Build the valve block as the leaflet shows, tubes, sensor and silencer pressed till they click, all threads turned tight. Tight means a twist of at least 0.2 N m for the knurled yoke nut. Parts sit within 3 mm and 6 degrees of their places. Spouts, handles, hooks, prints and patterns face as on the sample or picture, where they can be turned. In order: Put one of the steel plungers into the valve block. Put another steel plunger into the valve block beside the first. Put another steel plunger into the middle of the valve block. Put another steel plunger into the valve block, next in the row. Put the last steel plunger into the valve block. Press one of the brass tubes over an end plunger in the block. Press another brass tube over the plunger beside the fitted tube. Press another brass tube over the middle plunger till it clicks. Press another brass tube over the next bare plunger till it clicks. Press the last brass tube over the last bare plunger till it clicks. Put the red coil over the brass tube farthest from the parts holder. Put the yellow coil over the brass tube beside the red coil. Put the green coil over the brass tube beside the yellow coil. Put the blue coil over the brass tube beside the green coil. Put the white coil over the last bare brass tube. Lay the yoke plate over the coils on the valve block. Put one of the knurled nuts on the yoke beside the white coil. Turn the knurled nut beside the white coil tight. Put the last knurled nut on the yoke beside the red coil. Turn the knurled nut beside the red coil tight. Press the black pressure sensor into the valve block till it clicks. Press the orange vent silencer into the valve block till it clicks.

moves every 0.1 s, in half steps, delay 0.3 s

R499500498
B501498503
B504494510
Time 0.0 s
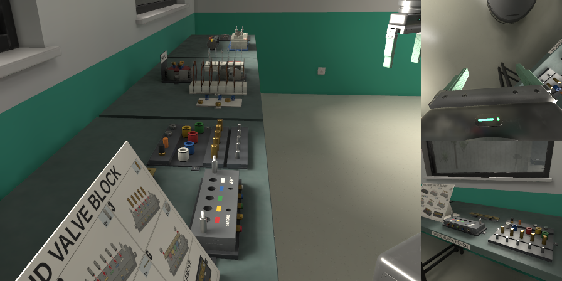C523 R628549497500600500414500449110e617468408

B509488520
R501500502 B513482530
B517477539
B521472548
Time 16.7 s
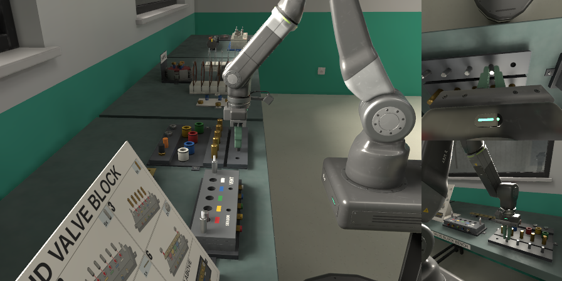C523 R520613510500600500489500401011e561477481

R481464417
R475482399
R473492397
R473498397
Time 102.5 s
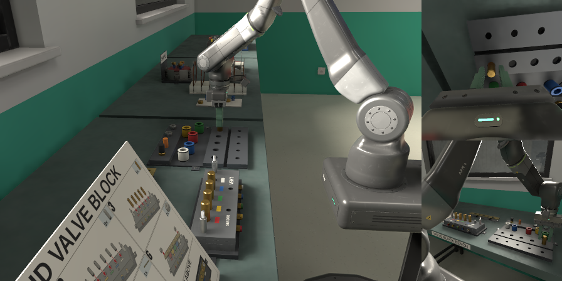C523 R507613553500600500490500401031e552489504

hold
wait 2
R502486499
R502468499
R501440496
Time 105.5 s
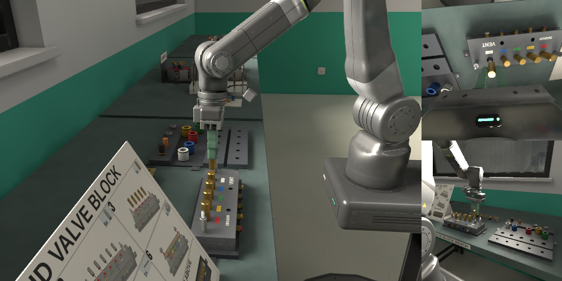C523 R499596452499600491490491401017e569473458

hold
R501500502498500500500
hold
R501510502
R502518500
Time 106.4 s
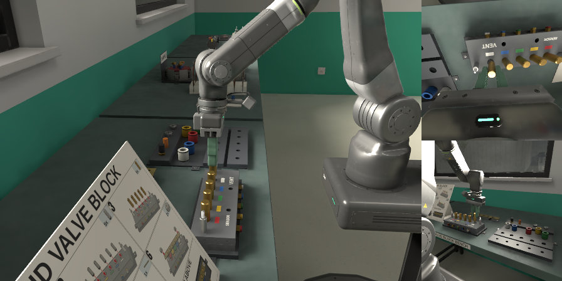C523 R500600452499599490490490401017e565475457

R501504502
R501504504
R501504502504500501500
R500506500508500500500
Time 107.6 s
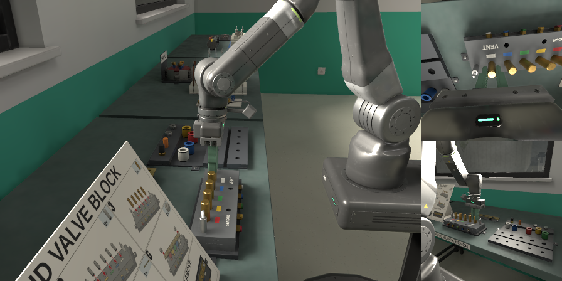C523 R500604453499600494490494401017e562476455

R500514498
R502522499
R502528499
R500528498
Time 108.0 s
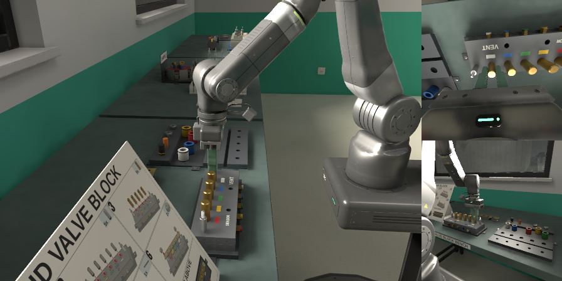C523 R500605452500600501490500401017e561477453

hold
hold
R500514498
R500504498
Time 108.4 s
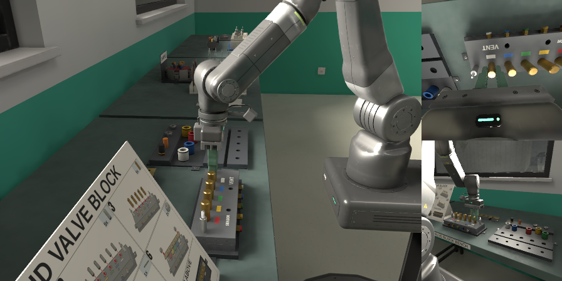C523 R500605452499600500490500401017e561477453

R500498498
R500496498
R500494498
hold
hold
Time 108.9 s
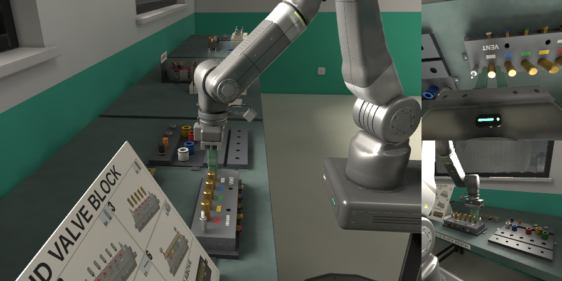C523 R500605452499600500490500401017e561477453

R500494498500500498514
hold
hold
hold
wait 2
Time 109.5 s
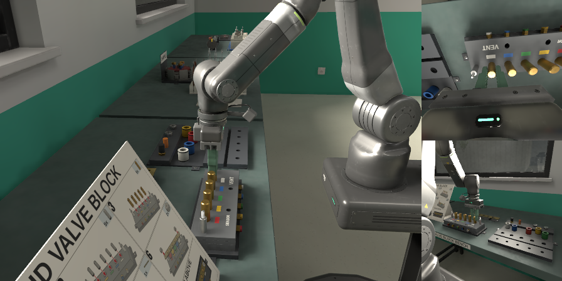C523 R500605452500600501490501401017e561477453

hold
hold
hold
hold
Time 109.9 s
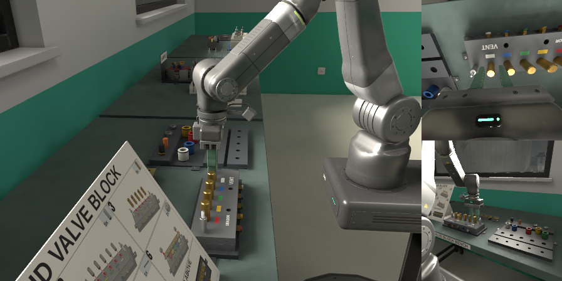C523 R499605452500600501490500401031e561477453

R503500503
R503500505
hold
R502500500
hold
R502498500
R502486500
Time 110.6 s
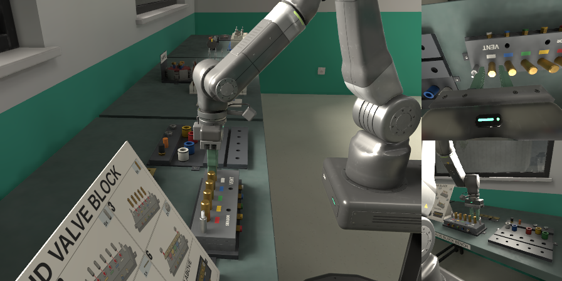C523 R500605452500600500490500401031e561477454

R502472500500500502513
R501446502500498502500
R500426508500494500500
R494442542500486500500
R487474581500478500500
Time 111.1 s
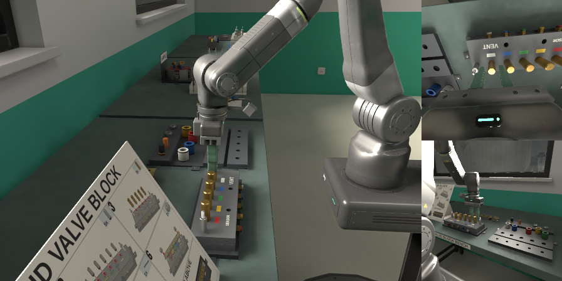C523 R500601452500600500490500401033e564476454

R481502603500476498500
R481516604500476498500
R481522604500476500500
R481524604500476502500
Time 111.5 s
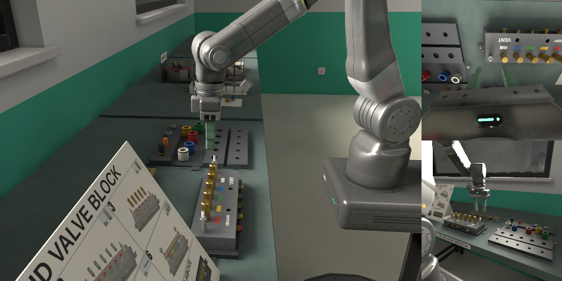C523 R497591464500600500502500400044e570473460

R481524604502476500500
R481524604502476500500
R481524603502476500500
R481522603502476500500
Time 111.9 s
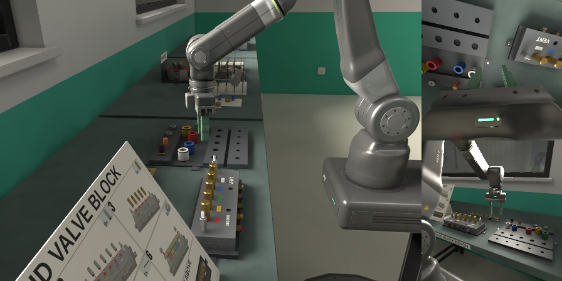C523 R493596488500600499521499402044e562476468

R481522603502476500500
R481524603502478500500
R483524595502478500500
R484524583500480500500
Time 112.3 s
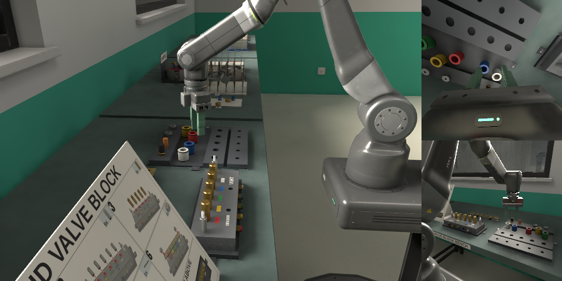C523 R488601511500600500539499408044e553481479

R490522559500486502500
R494520534501494502500
R499510512502498500500
hold
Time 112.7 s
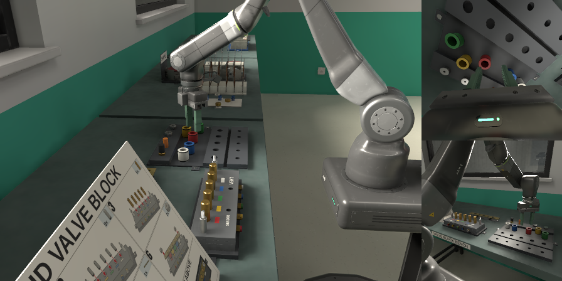C523 R485606529501600499552499414044e545489490

hold
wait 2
R501498496
R501498494
hold
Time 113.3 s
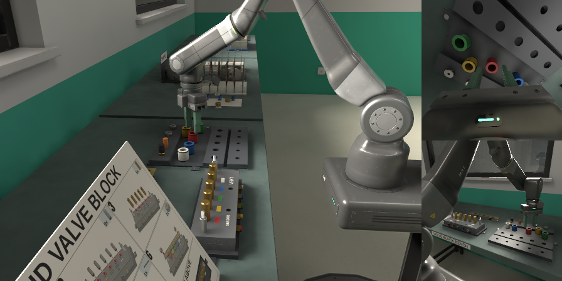C523 R484609534500600500554500416044e543491493

hold
hold
R500510500
R500522500
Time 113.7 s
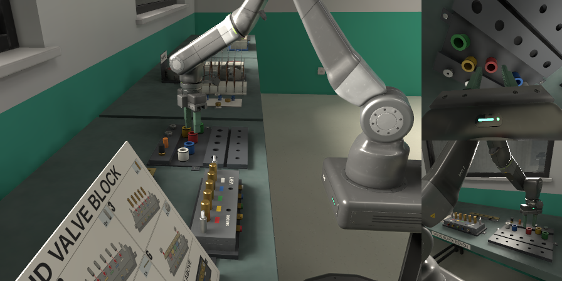C523 R484609533500600500554500416044e543491493

R500528498
R500526498500500500460
R502516499500500500460
R502506499500500500460
R502500499500500500462
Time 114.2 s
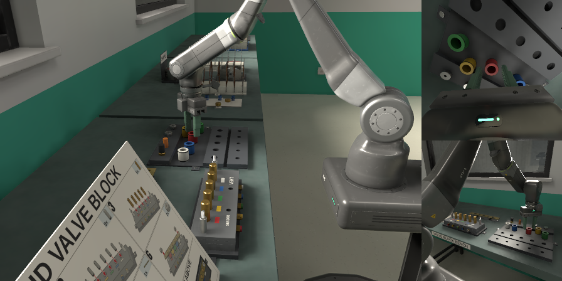C523 R483613533500600500554500416044e541493494

hold
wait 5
R502488499
R502472499
R501446496501496502500
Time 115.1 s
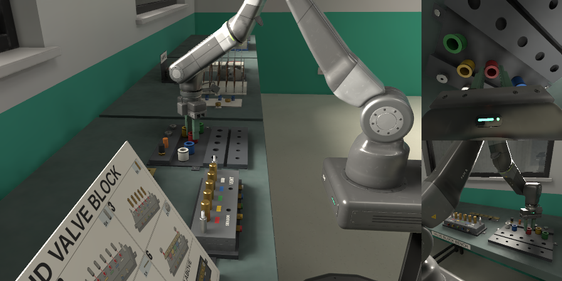C523 R483616533500600500554499416031e540494494

R501428488502492500500
R507436454500486500500
R509454420500482500500
R509470401500480500500
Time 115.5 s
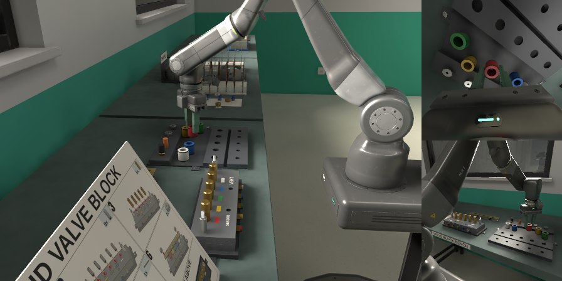C523 R483607533500600500556500417031e543491493

R511482396500480500500
R513486396498480500500
R512486398498480500500
R510488398500480500500
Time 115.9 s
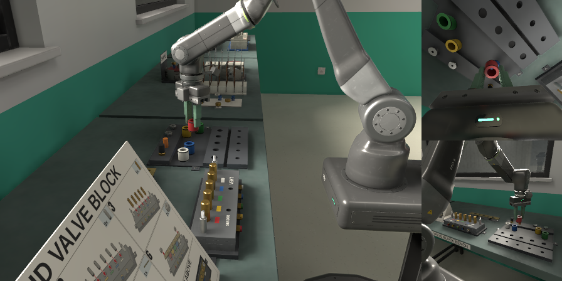C523 R485598515500600501567501426031e550484483

R510488398500480500500
R512486398498480500500
R512486398498480500500
R510486398500480500500
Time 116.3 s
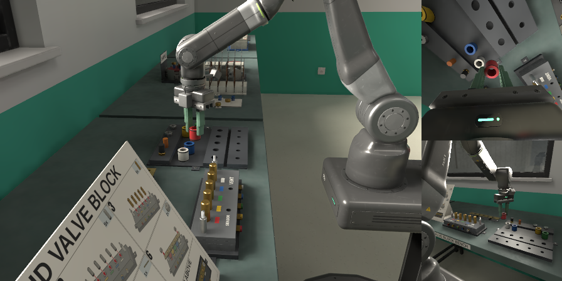C523 R487596492500600501578501437031e556479472

R512488398500480500500
R512488398498480500500
R510486400498480500500
R510486400498480501500
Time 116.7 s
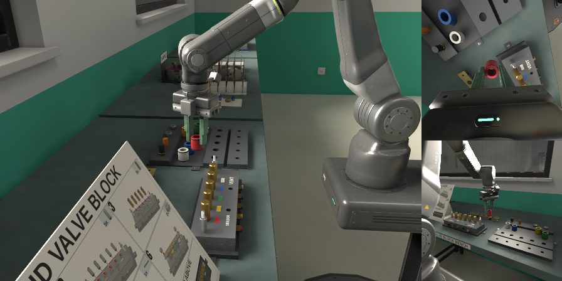C523 R489593469500600501586500450031e561476463

R512488398498480501500
R512488398500480500500
R512490400500480500500
R512492400498480500500
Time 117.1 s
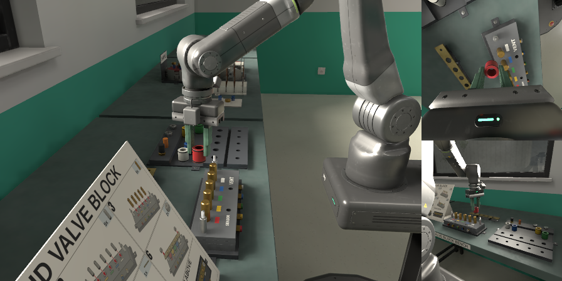C523 R492591446500600500593500464031e564475454

R511494402498480500500
R509504410500482500500
R508516424500484500500
R506522456498490500500
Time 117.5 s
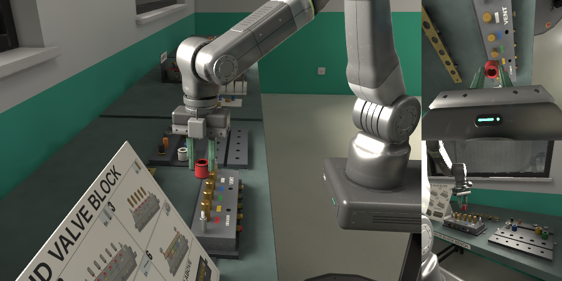C523 R494589424500600500598500479031e566476446

R503522486498494500500
R502512500
hold
hold
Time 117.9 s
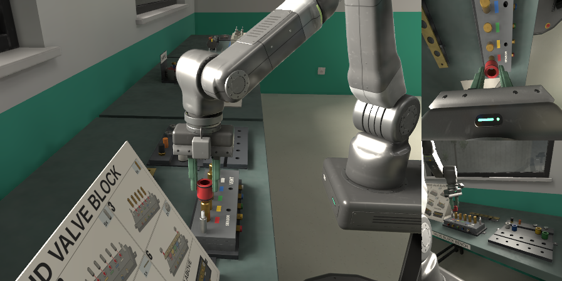C523 R495593410500600500599500489031e565479438

hold
hold
R501498504
R501498506
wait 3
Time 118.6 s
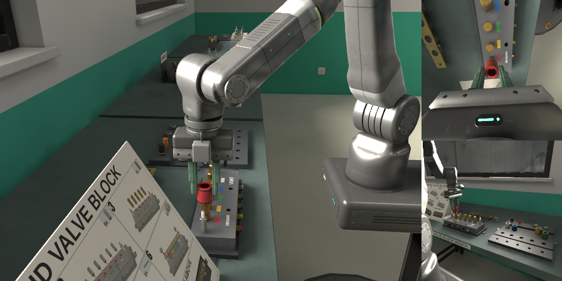C523 R495594410500600500599500489031e564480437

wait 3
R504504501
R504512499
R502522499
R502532500
R501538502
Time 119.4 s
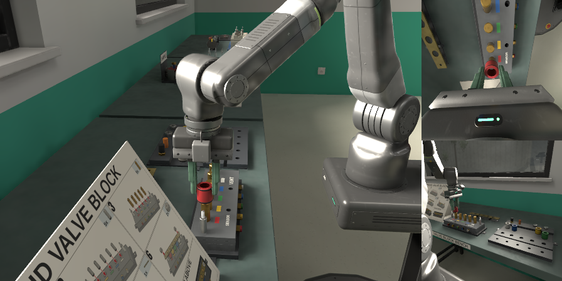C523 R495594410500600500599500489031e564480437

R501536502
R501528502
R501516502
R501506502
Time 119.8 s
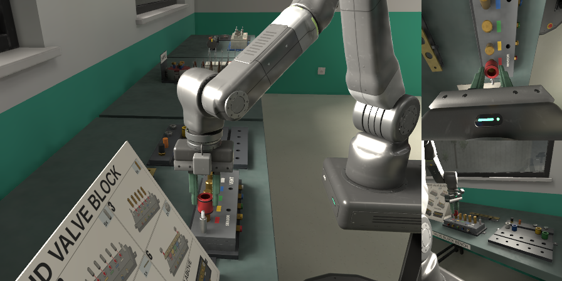C523 R495602410500600500599500489031e561482435

hold
hold
R502500500500500502513
hold
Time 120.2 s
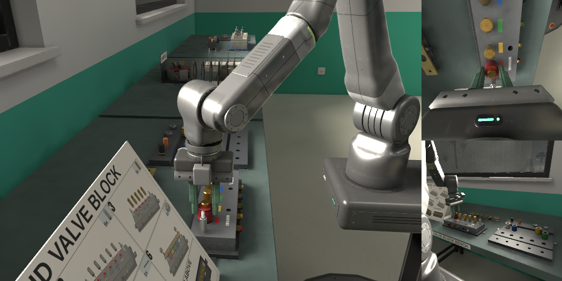C523 R495606410500600500599500489031e558484434

R501500502500500500500
hold
hold
hold
hold
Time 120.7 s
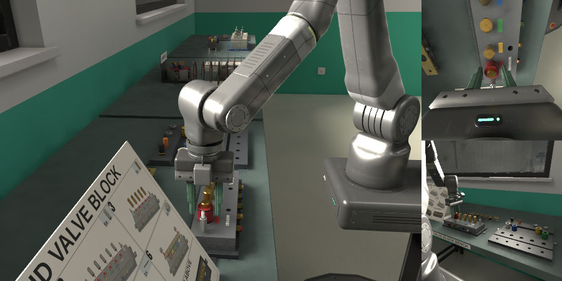C523 R495606410500600500599500489041e558484434

hold
R502486500
R504470501
R503444503
R500428508
R496440542
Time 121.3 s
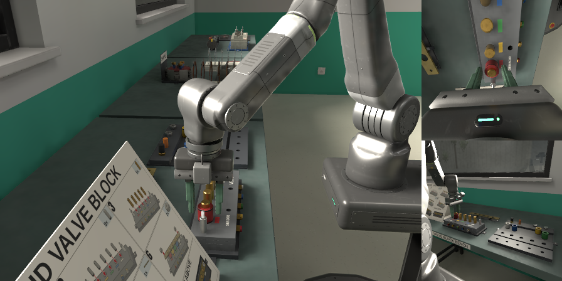C523 R495604410500600500599500489044e559483434

R491464578
R489486598
R490502602
R487510604
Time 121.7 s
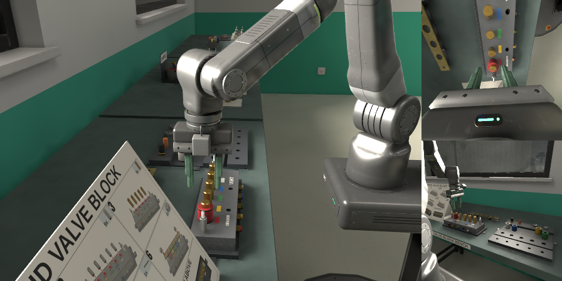C523 R494592416500600500599500489044e565479440

R487512604
R489512604
R490512602
R488514602
